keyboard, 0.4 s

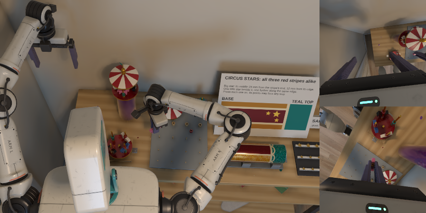R 15 1343 691, 0 100 1, -40 0 92, 12. L -349 1085 818, 0 100 0, 100 0 -2, 128. Base. Camera 1483, 2 86 51, 100 -3 0

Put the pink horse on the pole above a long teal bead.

R> a34 r15 s23 q41 x12
